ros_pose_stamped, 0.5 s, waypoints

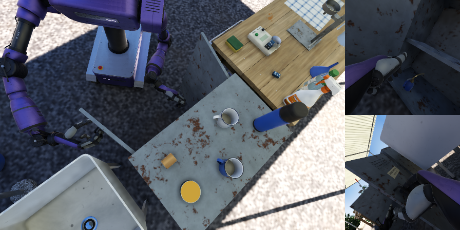R 888 52 575, -73 69 0, 69 73 0, 67, tips 27 36 217, 37 129 219, 7 128 219, -22 129 213, -36 66 95. L 617 580 316, 81 24 -53, 28 -96 0, 0, tips 112 -168 139, 41 -140 183, 8 -147 194, -23 -137 185, -41 -65 95. Camera 1107 442 1710, -30 10 -95, -8 99 13
right_pose: {position: {x: 0.8883, y: 0.0518, z: 0.5749}, orientation: {x: -0.260, y: -0.656, z: -0.263, w: 0.658}}
right_gripper: {position: 0.0667}
right_thumb: {thumb_x: 0.0267, thumb_y: 0.0356, thumb_z: 0.2173}
right_index: {index_x: 0.0366, index_y: 0.1293, index_z: 0.2194}
right_middle: {middle_x: 0.0072, middle_y: 0.1276, middle_z: 0.2190}
right_ring: {ring_x: -0.0217, ring_y: 0.1292, ring_z: 0.2129}
right_little: {little_x: -0.0359, little_y: 0.0658, little_z: 0.0950}
left_pose: {position: {x: 0.6166, y: 0.5799, z: 0.3159}, orientation: {x: -0.867, y: -0.123, z: -0.478, w: 0.071}}
left_gripper: {position: 0.0000}
left_thumb: {thumb_x: 0.1123, thumb_y: -0.1676, thumb_z: 0.1392}
left_index: {index_x: 0.0406, index_y: -0.1404, index_z: 0.1832}
left_middle: {middle_x: 0.0084, middle_y: -0.1472, middle_z: 0.1943}
left_ring: {ring_x: -0.0234, ring_y: -0.1367, ring_z: 0.1847}
left_little: {little_x: -0.0415, little_y: -0.0647, little_z: 0.0947}

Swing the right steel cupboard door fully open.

right_pose: {position: {x: 0.9007, y: 0.0466, z: 0.5754}, orientation: {x: -0.258, y: -0.657, z: -0.264, w: 0.657}}
right_gripper: {position: 0.0661}
right_index: {index_x: 0.0365, index_y: 0.1281, index_z: 0.2193}
right_middle: {middle_x: 0.0072, middle_y: 0.1277, middle_z: 0.2190}
right_ring: {ring_x: -0.0217, ring_y: 0.1290, ring_z: 0.2128}
right_little: {little_x: -0.0359, little_y: 0.0659, little_z: 0.0949}
left_pose: {position: {x: 0.6162, y: 0.5802, z: 0.3153}, orientation: {x: -0.866, y: -0.124, z: -0.479, w: 0.067}}
left_index: {index_x: 0.0404, index_y: -0.1403, index_z: 0.1831}
left_middle: {middle_x: 0.0084, middle_y: -0.1471, middle_z: 0.1942}
left_ring: {ring_x: -0.0234, ring_y: -0.1360, ring_z: 0.1853}
